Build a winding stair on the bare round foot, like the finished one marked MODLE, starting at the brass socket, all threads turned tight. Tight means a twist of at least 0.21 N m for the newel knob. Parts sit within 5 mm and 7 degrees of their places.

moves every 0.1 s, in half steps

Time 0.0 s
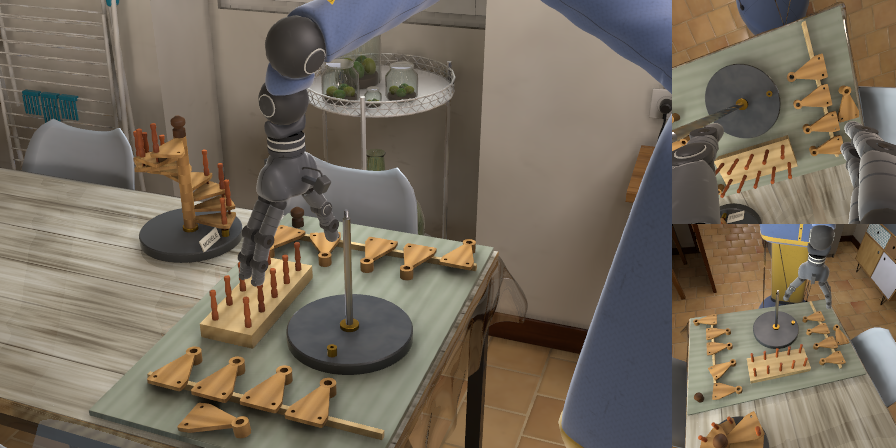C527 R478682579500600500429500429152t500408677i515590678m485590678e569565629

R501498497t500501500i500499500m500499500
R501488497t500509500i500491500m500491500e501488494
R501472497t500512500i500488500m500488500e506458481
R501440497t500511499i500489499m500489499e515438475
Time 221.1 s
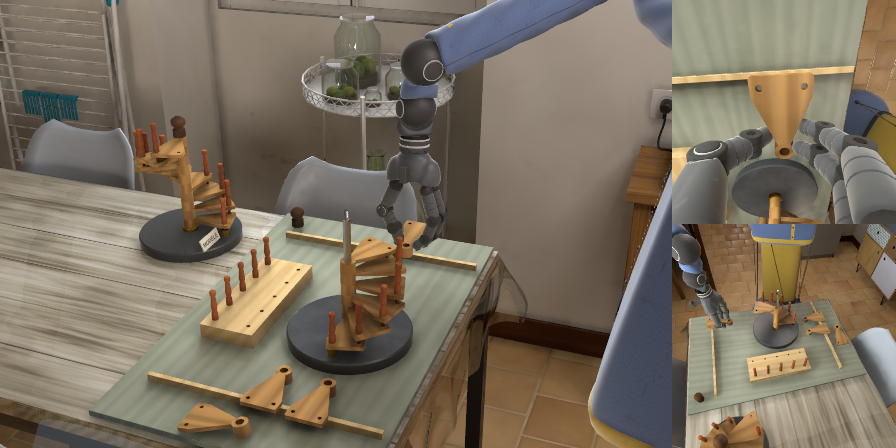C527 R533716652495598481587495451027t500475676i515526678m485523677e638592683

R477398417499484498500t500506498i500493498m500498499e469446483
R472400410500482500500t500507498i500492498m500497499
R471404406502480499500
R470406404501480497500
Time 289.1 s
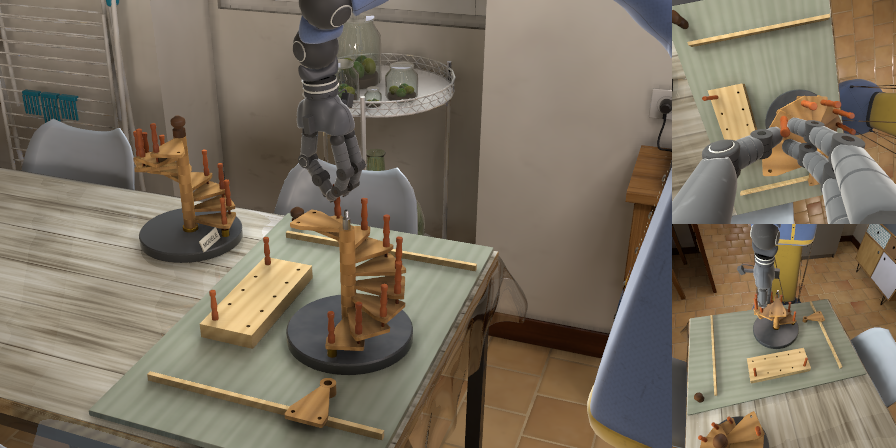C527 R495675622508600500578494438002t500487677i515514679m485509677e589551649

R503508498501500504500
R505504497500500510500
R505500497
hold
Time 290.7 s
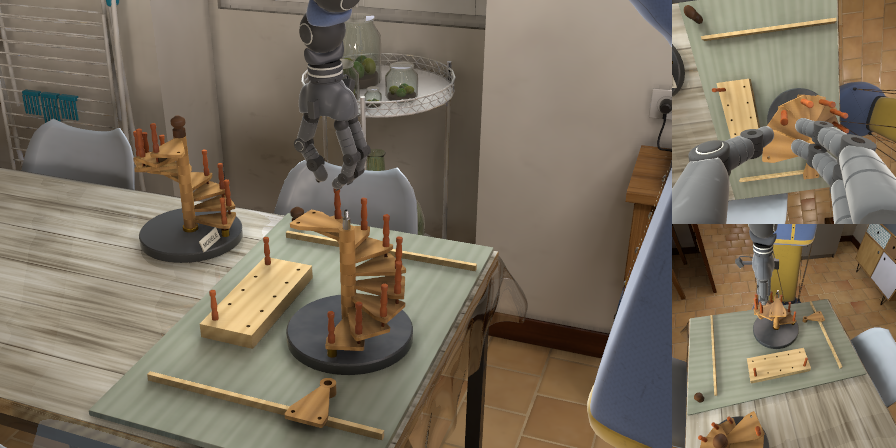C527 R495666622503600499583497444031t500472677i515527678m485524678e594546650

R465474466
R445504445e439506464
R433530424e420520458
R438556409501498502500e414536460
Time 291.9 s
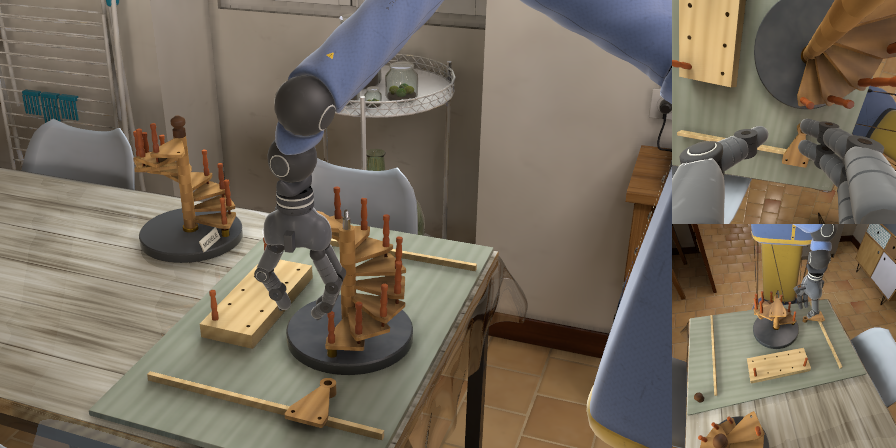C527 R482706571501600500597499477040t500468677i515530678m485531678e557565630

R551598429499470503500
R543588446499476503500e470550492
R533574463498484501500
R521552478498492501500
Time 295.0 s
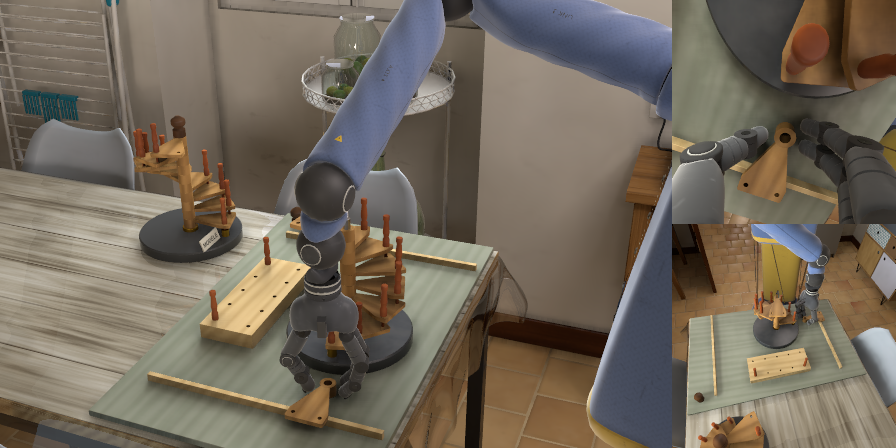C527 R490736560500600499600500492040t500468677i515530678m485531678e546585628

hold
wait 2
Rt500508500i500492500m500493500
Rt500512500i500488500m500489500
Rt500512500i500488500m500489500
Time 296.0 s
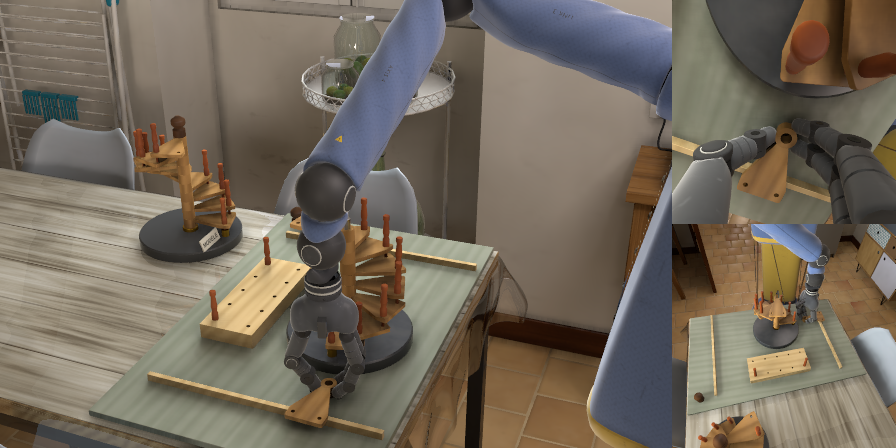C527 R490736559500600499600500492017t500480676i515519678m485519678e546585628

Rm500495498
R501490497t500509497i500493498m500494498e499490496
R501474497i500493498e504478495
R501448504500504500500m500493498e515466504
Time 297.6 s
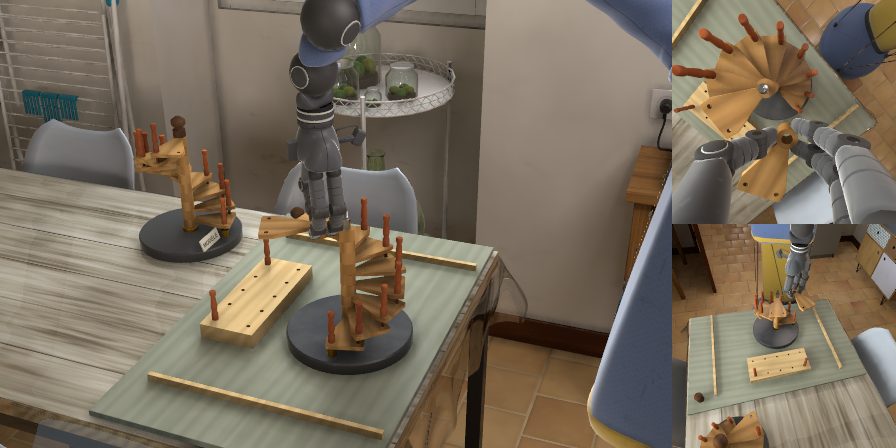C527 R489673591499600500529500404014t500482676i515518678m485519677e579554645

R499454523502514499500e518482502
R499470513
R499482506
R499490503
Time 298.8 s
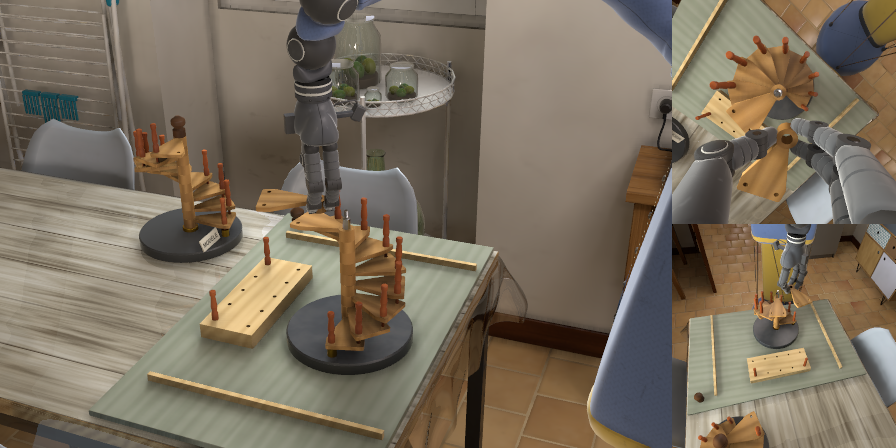C527 R489666595500600500524500403014t500482676i515518678m485519677e582551645

R513498505498500501500
R527498515497498502500
R546498529495496503500
R555502535495496503500
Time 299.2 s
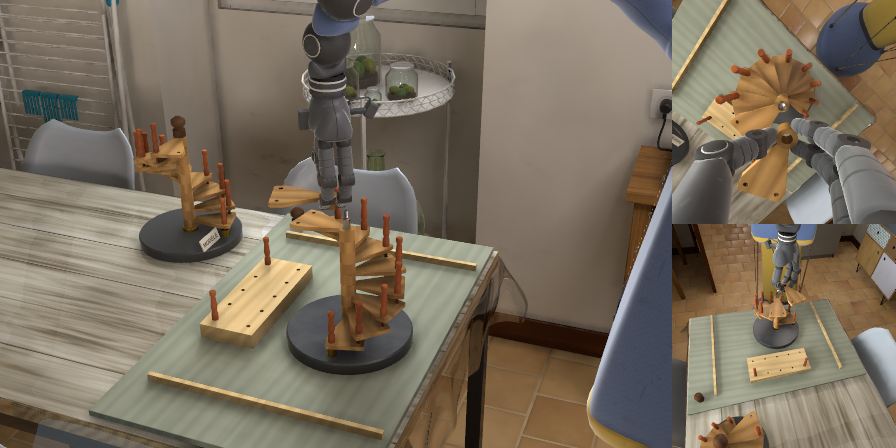C527 R496666599498600498525498403014t500482676i515518678m485519677e588552650

R545512527497496502500e549514539
R525522512e522514521
R507526500e501518512
R501528497500500500500e497520509
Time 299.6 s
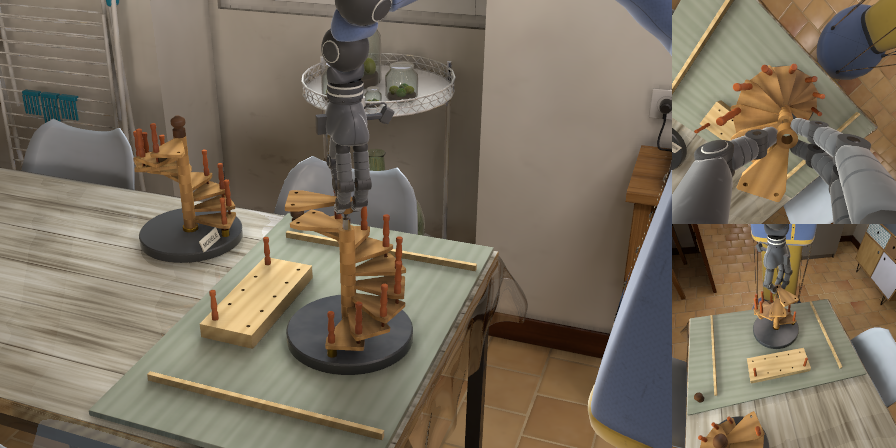C527 R500671602497600497527497404014t500482676i515518678m485519677e595554655

R501522497
R502514499
R501508497
R501508497
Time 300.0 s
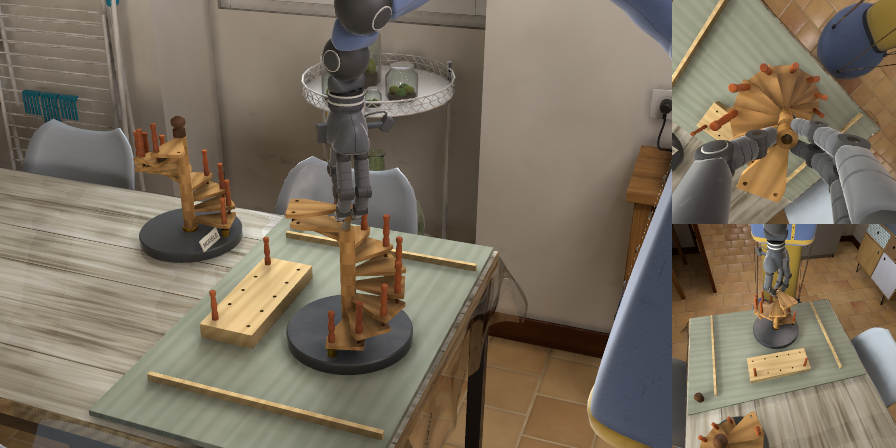C527 R501674603497600496527497404014t500482676i515518678m485519677e594557656

hold
hold
hold
hold
R501506497503500501500
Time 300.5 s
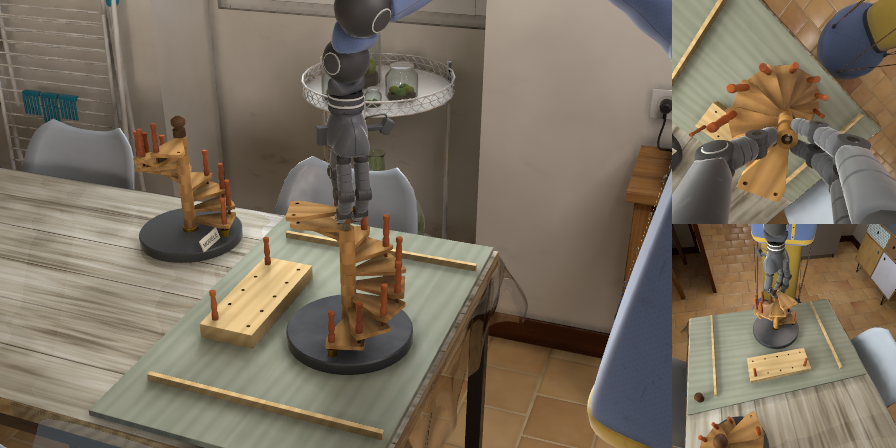C527 R501675602497600496527497404014t500482676i515518678m485519677e594557656

R499514496505498504500
R499516496
R501512497
hold
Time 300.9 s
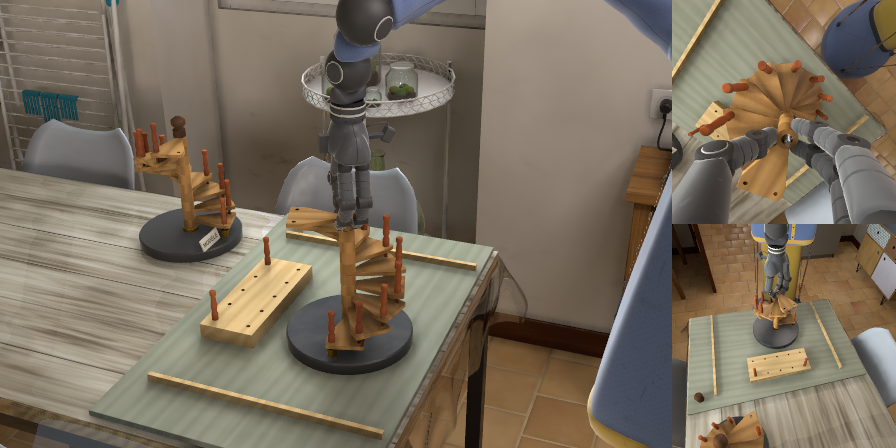C527 R501679602496600498528499404014t500482676i515518678m485519677e593559657

R501502497503500501500
R501498497
hold
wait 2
R501498497500500500500
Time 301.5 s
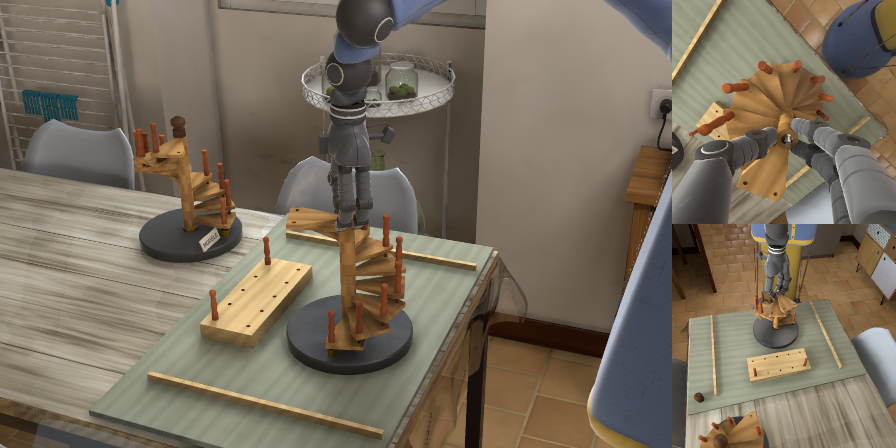C527 R501679602496600499528500404014t500482676i515518678m485519677e592559656

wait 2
Rt500505498i500495498m500495498
Rt500499500i500499500m500499500
Rt500498500i500502500m500501500
Rt500498500i500503500m500503500
Rt500497500i500504500m500504500
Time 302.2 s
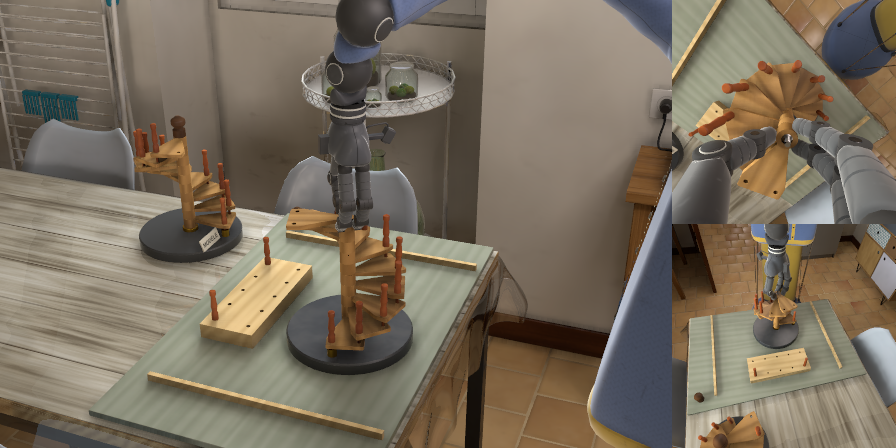C527 R501679602496600499528500404020t500479676i515521678m485521678e592559656

Rt500495500i500505500m500505500
R501498497i500505500m500505500
Rt500497500i500503500m500502500
R501490497i500501500
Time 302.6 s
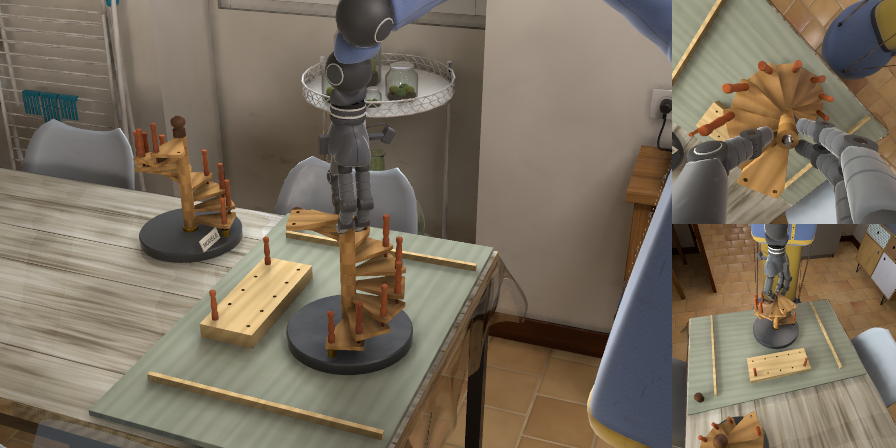C527 R501679602496600499528500404029t500474676i515525678m485526678e592559656

R501478497
R499464496t500499500
R498456494
R483458492e495480486
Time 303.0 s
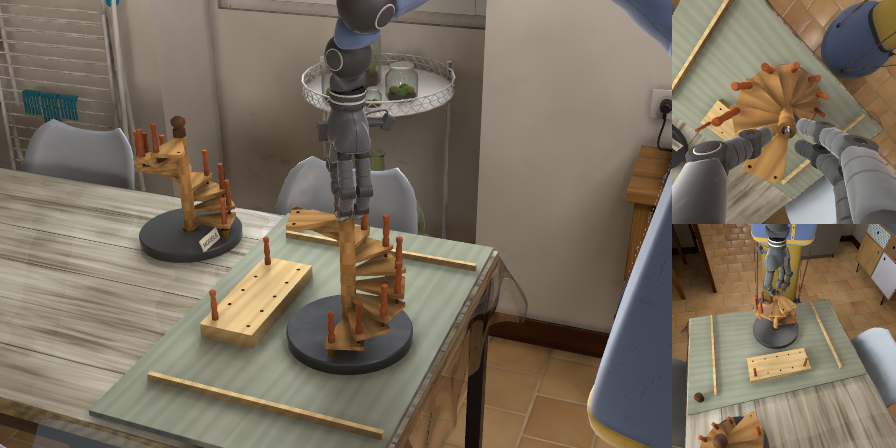C527 R500672602495600499528500404030t500474676i515525678m485526678e594556656

R459470489e473484475
R427482485e444494461
R397488481501498497500
R379496483501496497500
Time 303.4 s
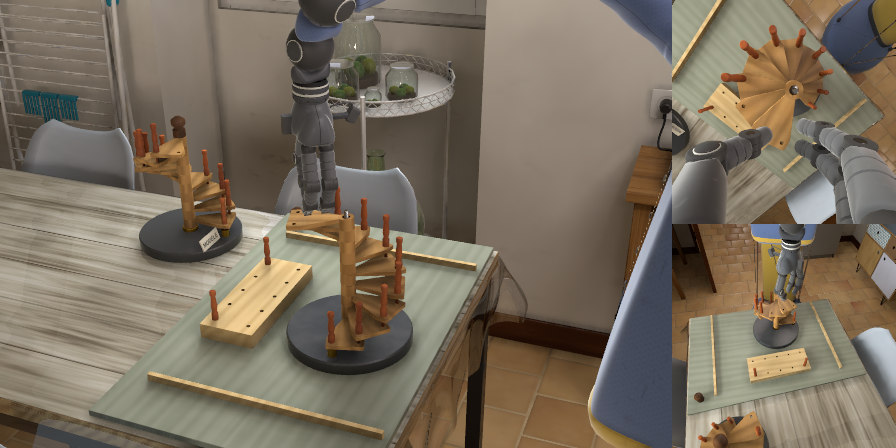C527 R483668600497600499529500404030t500473676i515525678m485526678e583553647

R372506486502494499500
R376522493503494501500e404528430
R386544503503496501500e411540437
R397568513501496502500e414558445
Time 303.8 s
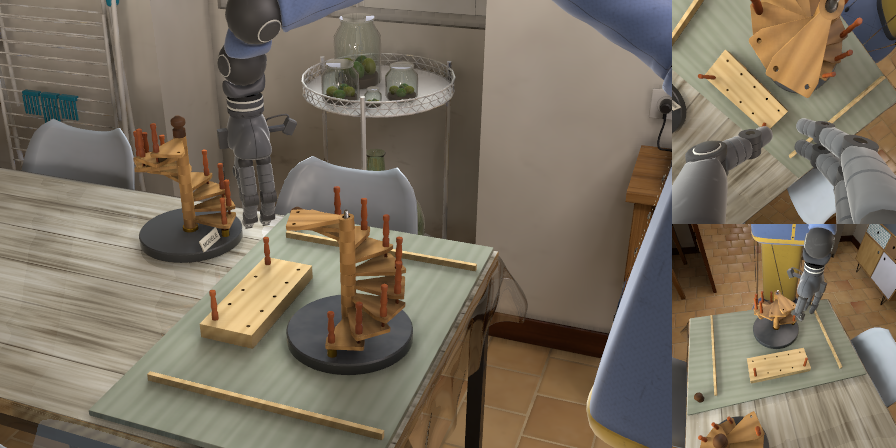C527 R457675600499600499532499405030t500473676i515525678m485526678e563558633

R412590520501494502500
R428604523503494501500
R438612523503494501500
R449608518
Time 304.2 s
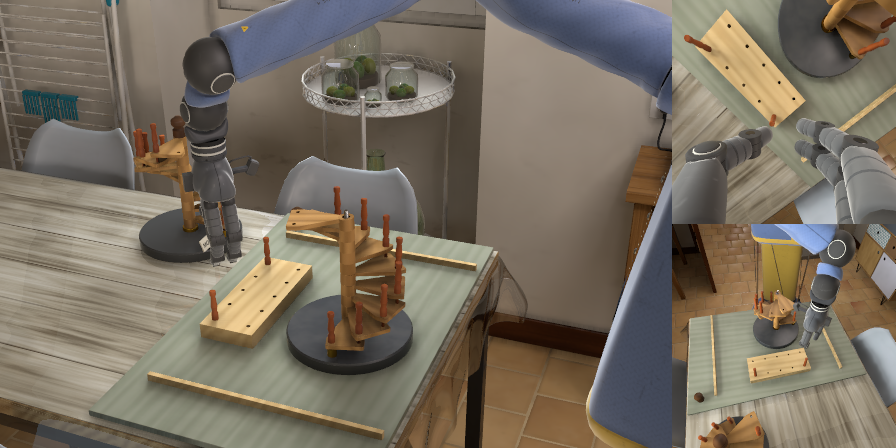C527 R442697605501600499536499407030t500473676i515525678m485526678e547574624

R459594514
R470568509502498503500e468554478
R478546503
R487528502
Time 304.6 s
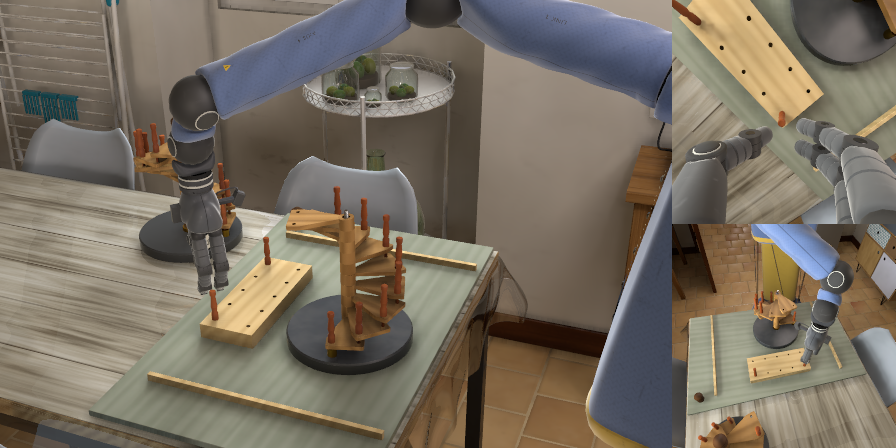C527 R436711607501600499537499407030t500473676i515525678m485526678e540586619

R493516500
R497504499
hold
hold
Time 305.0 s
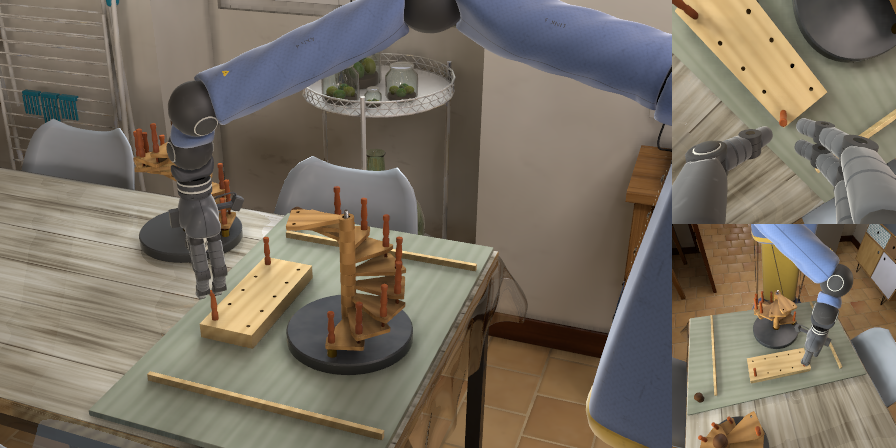C527 R435713607500600500537500407030t500473676i515525678m485526678e539587619

hold
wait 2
R501512502t500504500i500495500m500496500
R502526503
R502534503t500504500m500496500
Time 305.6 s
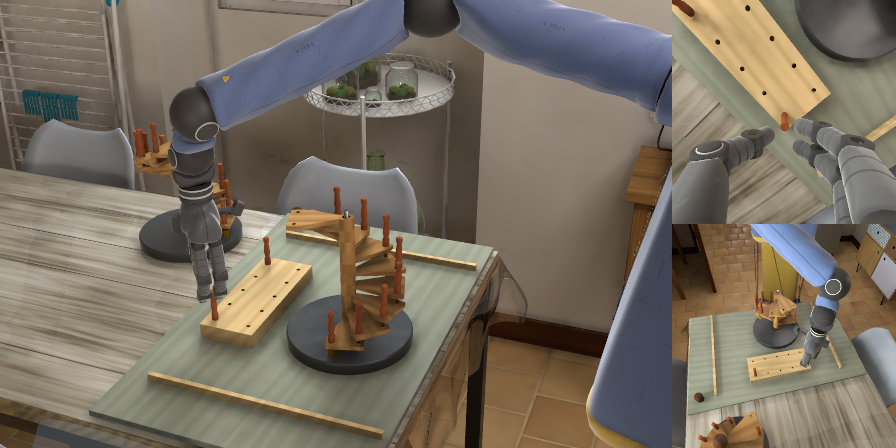C527 R435716608500600500537500407023t500477676i515522678m485522678e539589619

R502528499t500501500i500499500m500499500
R501516497t500505499i500496499m500496499
Rt500501500i500499500m500499500
Rt500506498i500495498m500496499
Rt500501500i500499500m500500501
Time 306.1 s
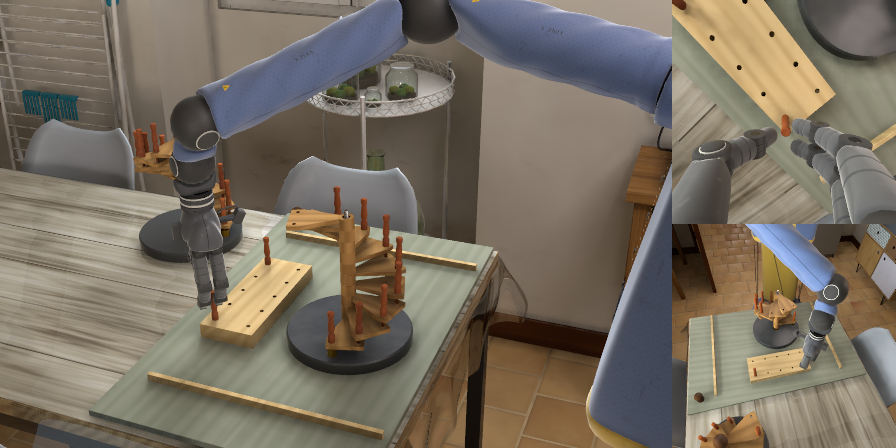C527 R435720608500600500537500407015t500481675i515518677m485519677e538592620

Rt500502501i500497501m500498501
Rt500501502i500498501m500497501
Rt500503501i500496501m500495500
Rt500505500i500495500m500495500
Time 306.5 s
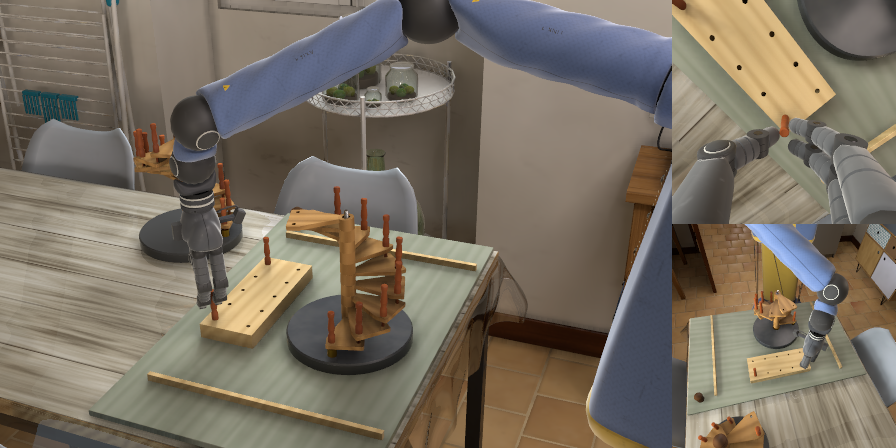C527 R435720608500600500537500407010t500483677i515515678m485516678e538592620

Rt500505500i500495500m500495500
Rt500505500i500494500m500495500
Rt500499500i500499500m500495500
Rm500495500
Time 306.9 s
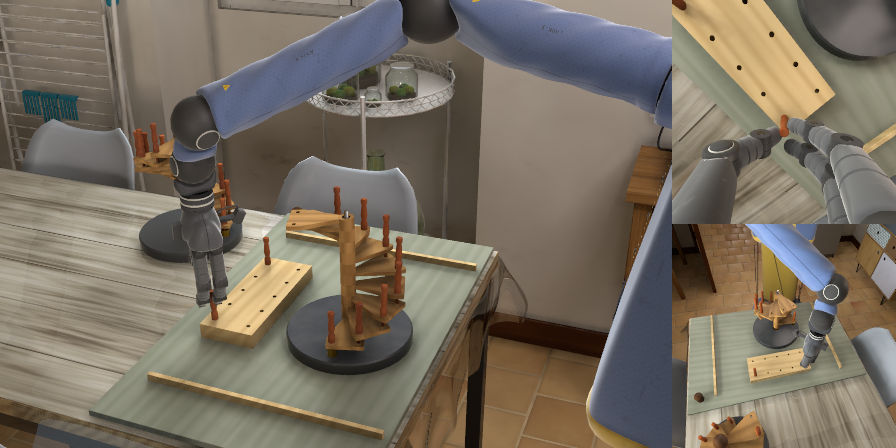C527 R435719608500600500537500407005t500485677i515514679m485510678e538592620

Rt500504498i500495498m500499499
Rt500508498i500494498m500499499
R502496496
R502486496
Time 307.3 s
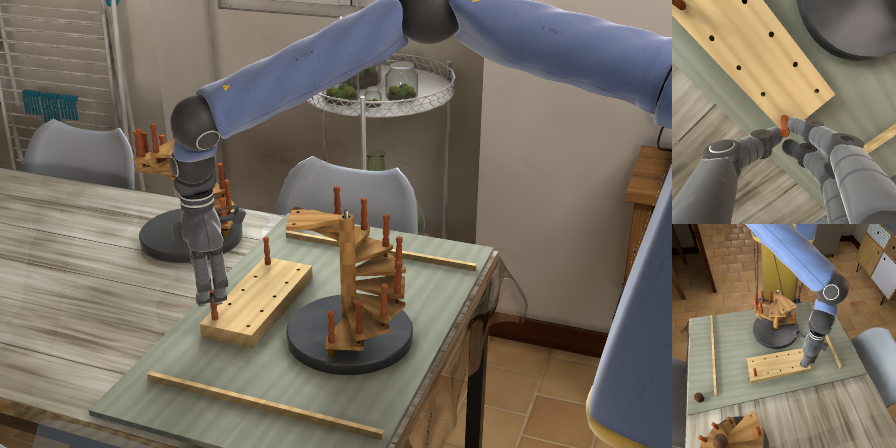C527 R435719608500600500537500407002t500487677i515514679m485509677e538592620

R501472497t500504499
R501456497t500504498
R502442499
R506424505
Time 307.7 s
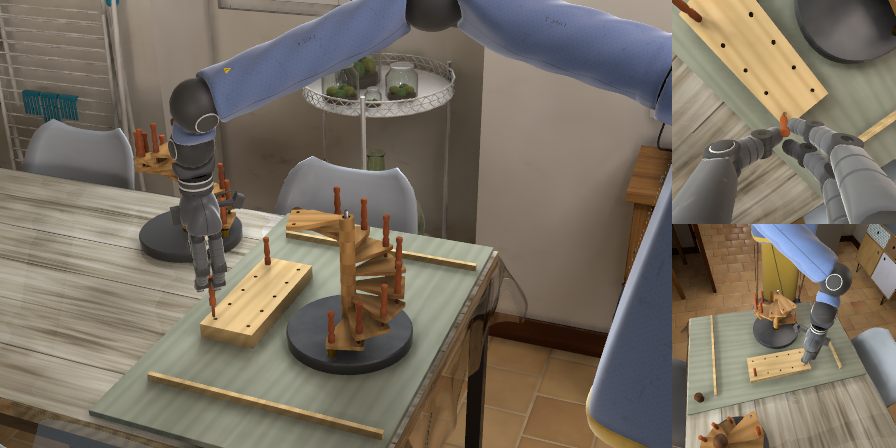C527 R436712608500600500537500407002t500487677i515514679m485509677e540587620

R514408510502498499500e515444497
R530396518502494499500e529428507
R544390525499490498500
R561392529499490498500
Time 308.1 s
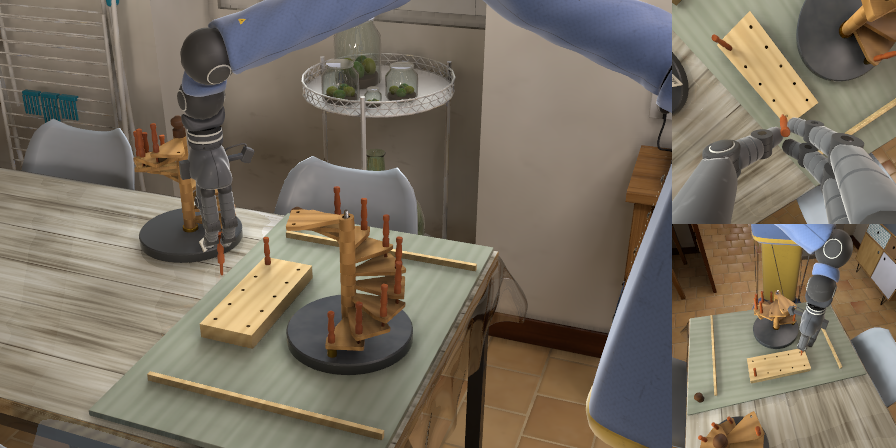C527 R443689613499600500542500409001t500487677i515514679m485509677e548572624

R574396527499490498500
R586404523499490498500
R595414518499490498500
R602422510501490497500e584436542
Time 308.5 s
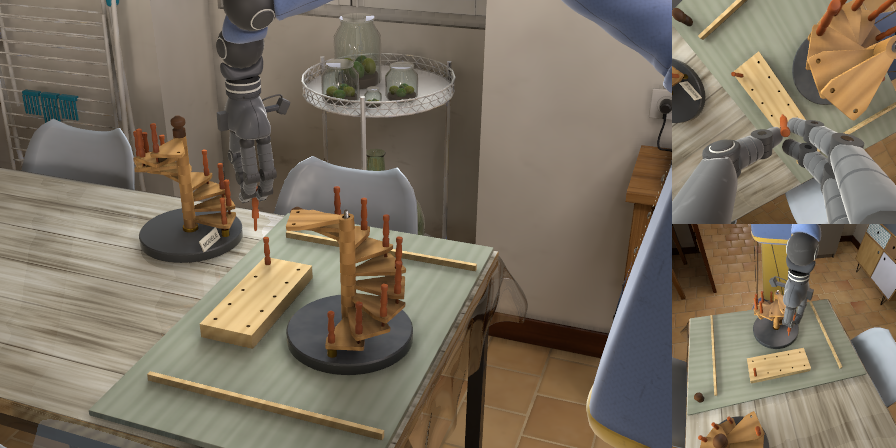C527 R461670618499600500548501412001t500487677i515514679m485509677e565556634

R605432505501490497500e584442537
R594448499499492496500e574458534
R580464496e560476531
R556484493498498497500e537490523
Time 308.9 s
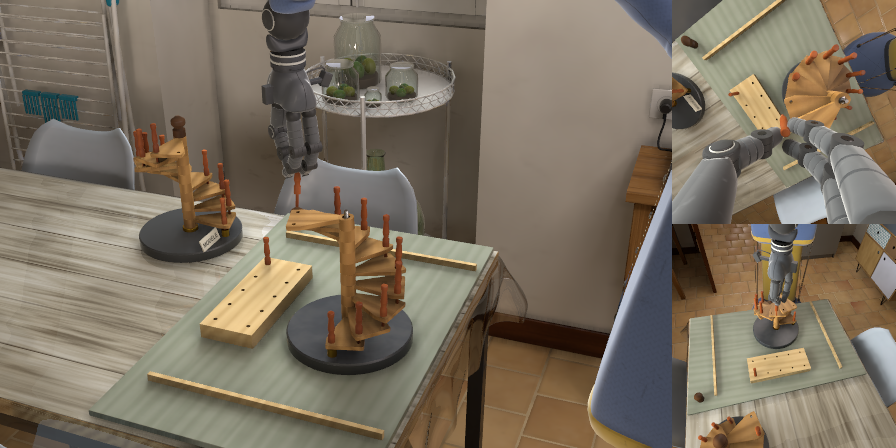C527 R478660618499600500552501415001t500487677i515514679m485509677e582546642

R535496495
R518502495
R509502496
R505502497
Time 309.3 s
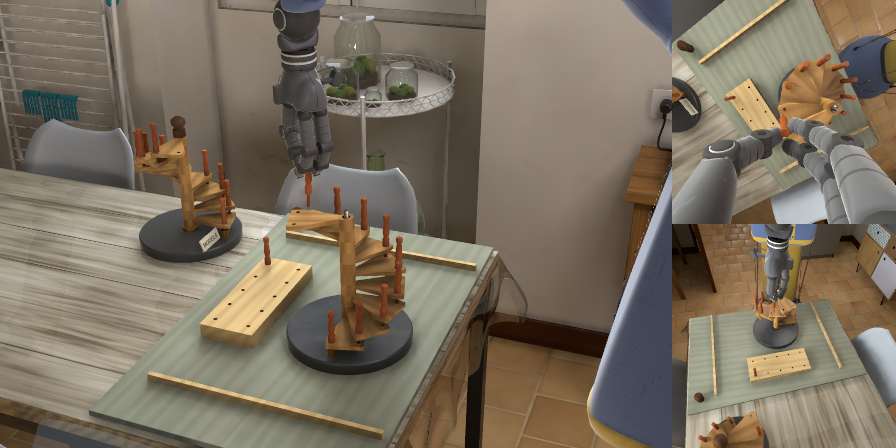C527 R483660617500600500552500415001t500487677i515514679m485509677e586545644

hold
hold
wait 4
R501500497t500503499i500493497
R503504501499500496500
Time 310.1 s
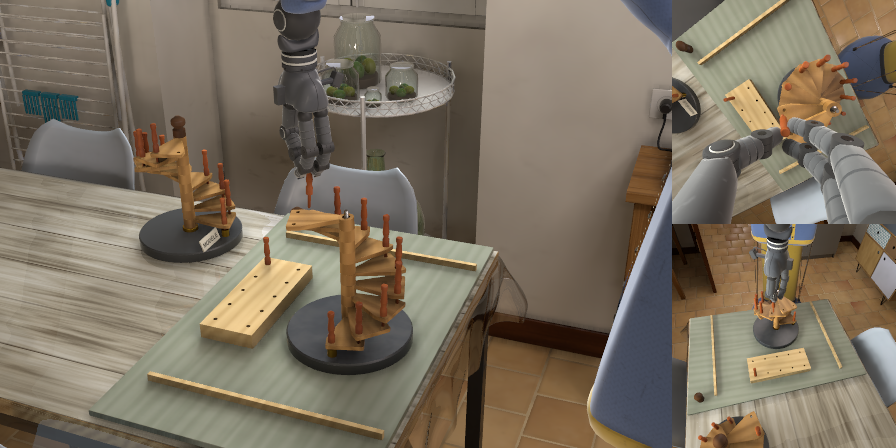C527 R483661617500600500552500415001t500487677i515514679m485509677e586545644

R504506502497500492500
R504508502497500492500
R503508501
R502508499499500498500
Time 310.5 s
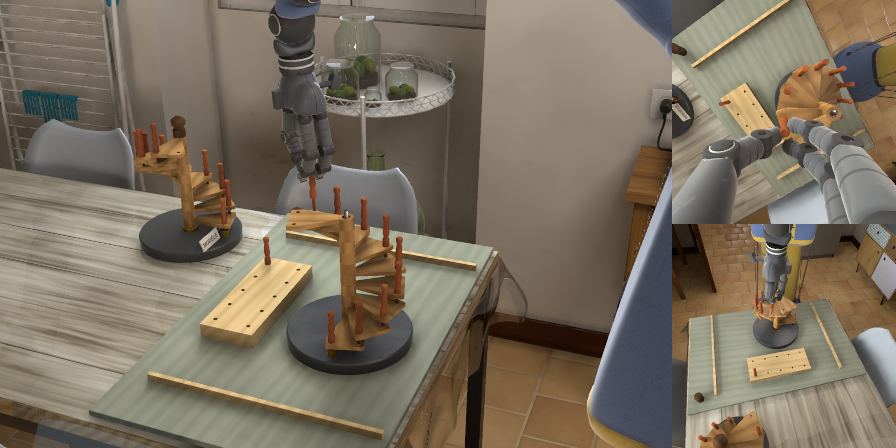C527 R484663618505600498552496415002t500487677i515514679m485509677e584547644

R501506497499500498500
R501508497
R501510497
R501510497
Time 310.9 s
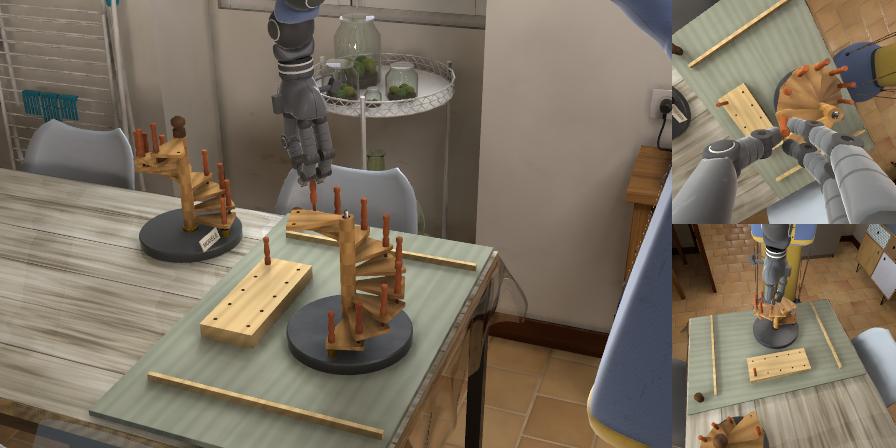C527 R484665618506600497552495415002t500487677i515514679m485509677e583548644

R501510497
R501510497
R502508496
R502508496
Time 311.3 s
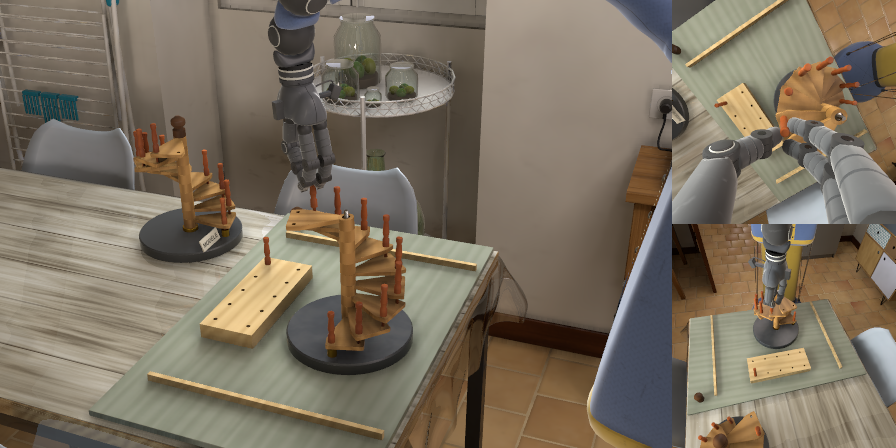C527 R484668618506600497552495415002t500487677i515514679m485509677e583550645

R501508497
R501510497
R501508497
R501504497
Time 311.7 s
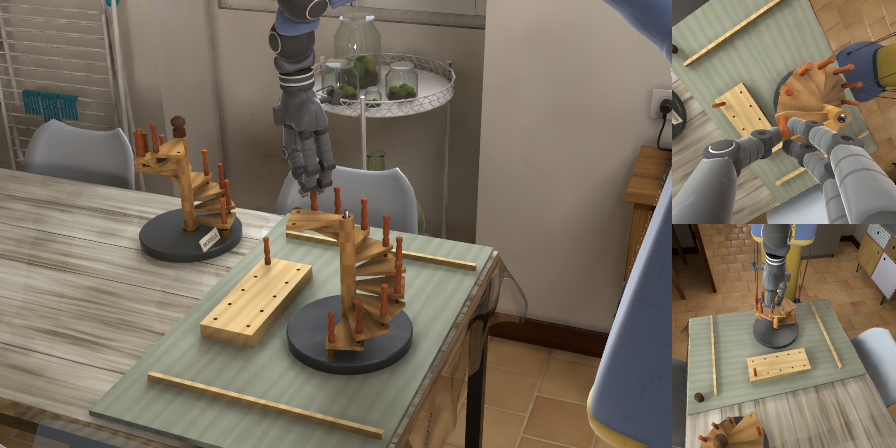C527 R484670618506600497552495415002t500487677i515514679m485509677e582551645

hold
hold
R501498497500496500500i500494498
R501498497500492500500t500501500i500498499
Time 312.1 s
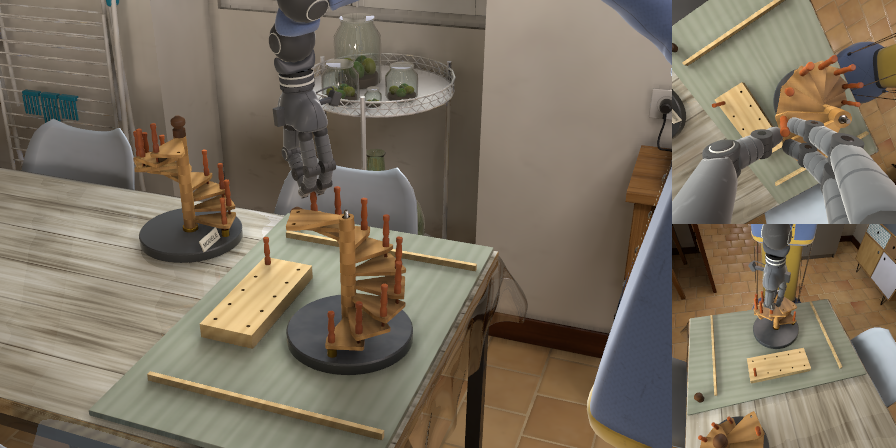C527 R484671619506600497554494416002t500487677i515514679m485509677e582551645

R501498494500490500500t500499500i500501500m500501500
R501494494500490500500t500498500i500502500m500502500
R501482497t500497500i500503500m500504500
R501468497t500496500i500504500m500505500e502484489
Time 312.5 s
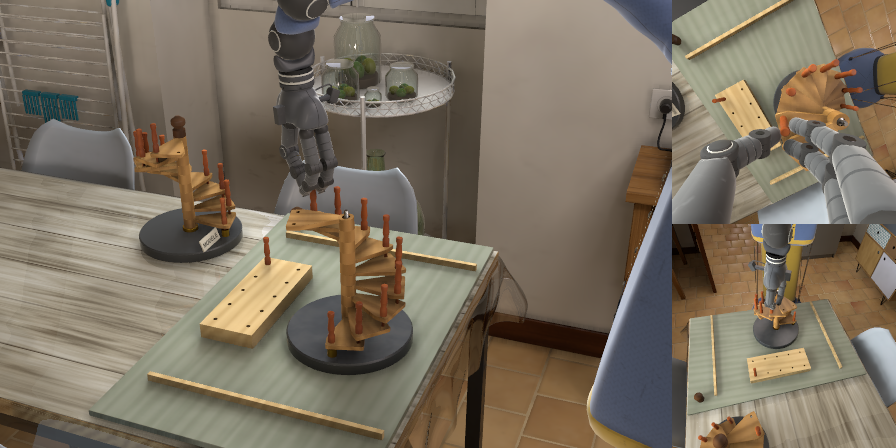C527 R484669618506600497558494419006t500485677i515516679m485510677e582550645

R499456498t500491499i500508499m500511500
R495452503i500506499m500510501
R480462524
R462480543t500498500
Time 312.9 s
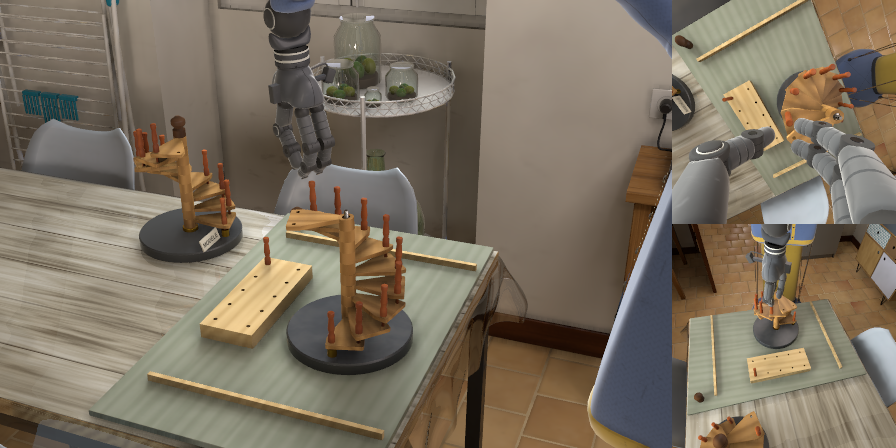C527 R482661621505600497558495419023t500477676i515523678m485521678e583546642

R444508567500496500500m500502500
R436532583501492502500e447534483
R439562588502488503500e446546489
R451582580503484505500
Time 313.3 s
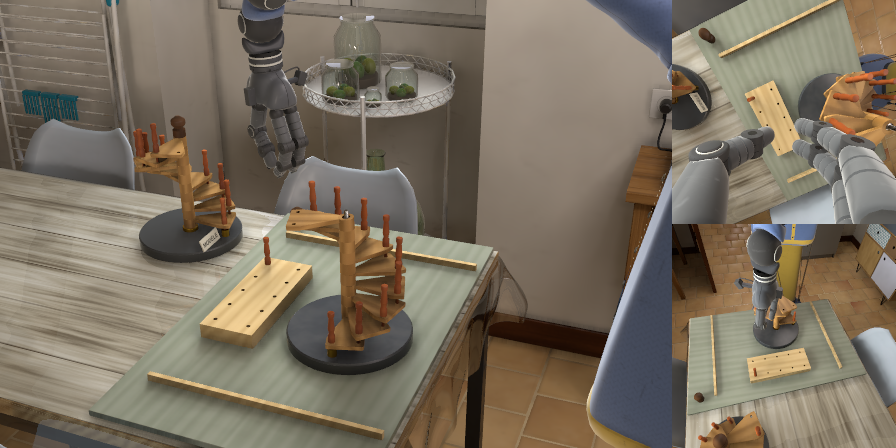C527 R469670640506600497563494423024t500476676i515523678m485523678e573552639

R466600567505480507500
R474614557505480507500e471596532
R474620547505480507500e471606532
R473620543503482508500e473612531
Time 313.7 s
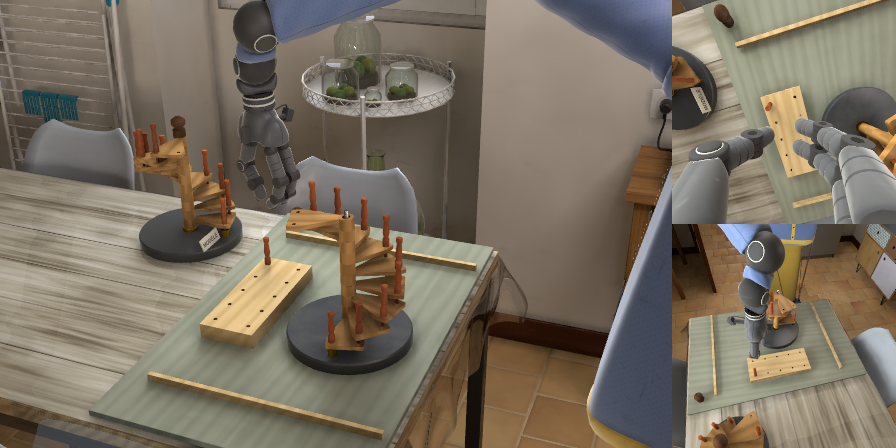C527 R463694652503600499574497433024t500476676i515523678m485523678e566569643

R472604534502484506500e472602519
R477584526503490505500
R483558514502494503500
R492538506e488548503
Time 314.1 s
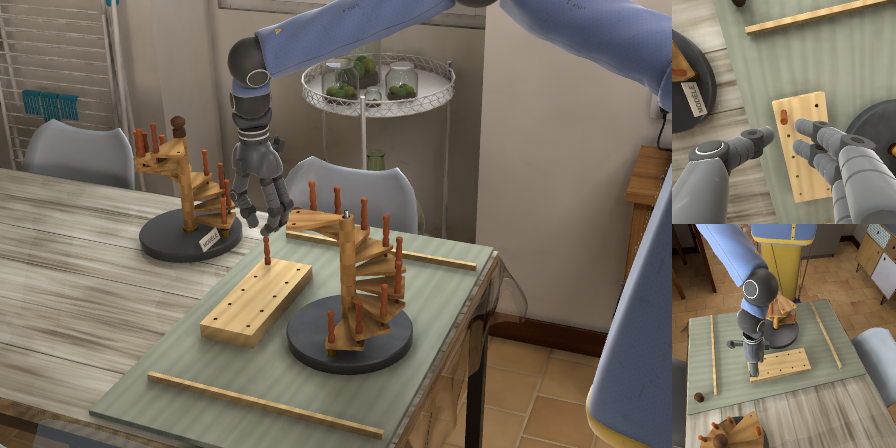C527 R458710657501600499578499438024t500476676i515523678m485523678e562584645

R497520499e493544507
R501512497e495536506
R502504499
hold
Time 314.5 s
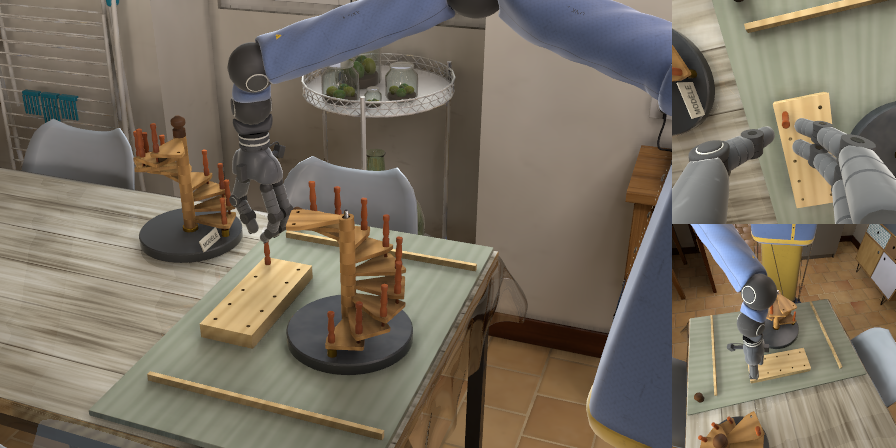C527 R458713658500600499578499438024t500476676i515523678m485523678e562589647

hold
hold
hold
R502510496t500502500i500497500m500497500
R504524495t500502499i500497499m500498499
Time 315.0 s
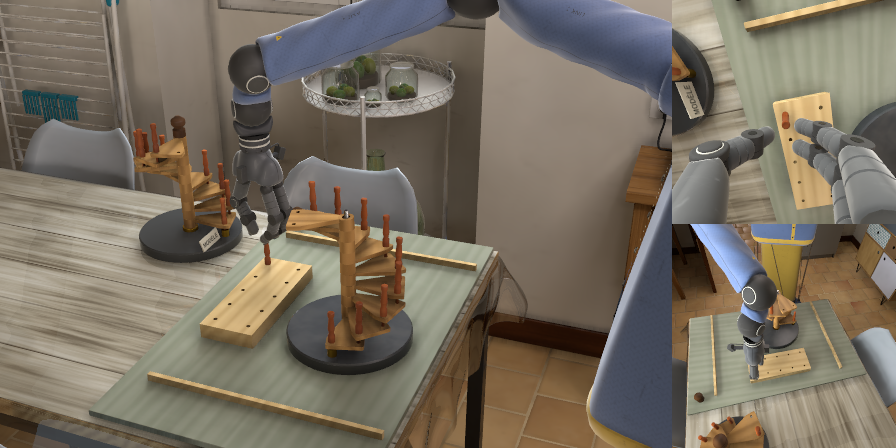C527 R458714657500600500578500438022t500477676i515522678m485522678e562590647

R502532496t500502500i500497500m500498500
R501528497t500502500i500498500m500499500
R502516496t500501501i500499500
R502504496t500502500i500498500m500498500
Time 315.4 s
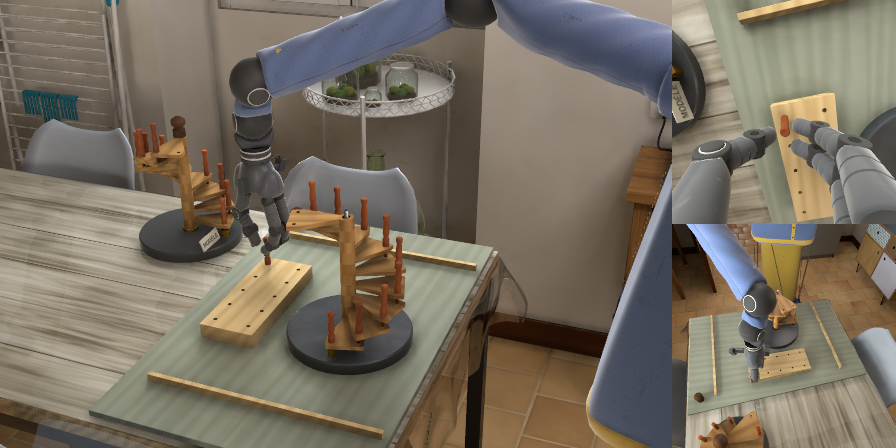C527 R458720657500600500578499438019t500479676i515520678m485520678e561594647

Rt500500501i500501500m500500501
Rt500499500i500501500
Rt500504500i500496500m500496500
Rt500505500i500495500m500494500
Rt500505500i500495500m500494500
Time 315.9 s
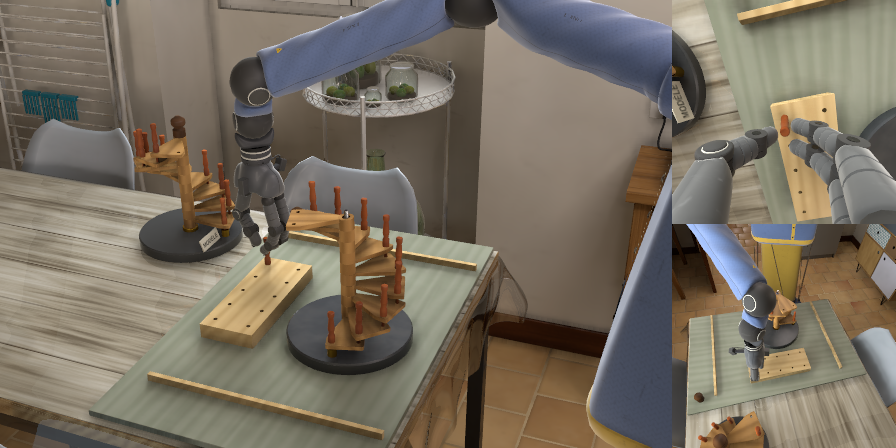C527 R458720657500600500578500438013t500482677i515517678m485517678e561594647

Rt500505500i500495500m500494500
Rt500505500i500495500m500494500
Rt500505500i500495500m500494500
Rt500501499i500498499m500499499
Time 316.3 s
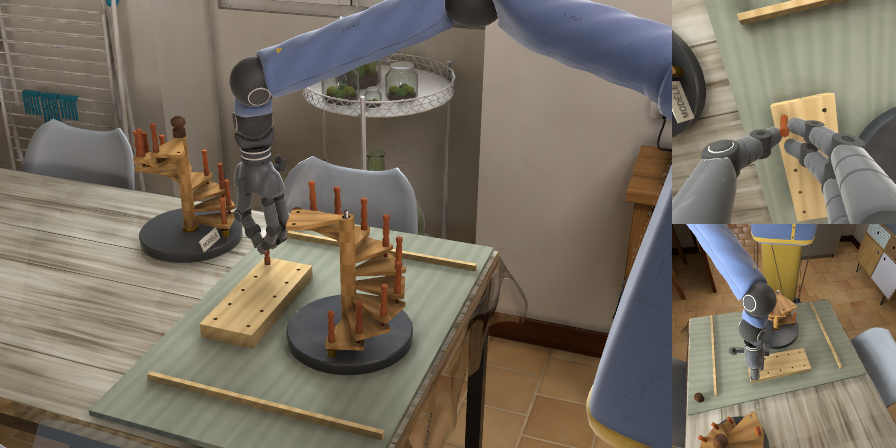C527 R458719657500600500578500438003t500486677i515514679m485510679e561594647

Rt500503498i500496498m500498498
R501496497t500504498
R501484497i500495498m500498499
R501468497
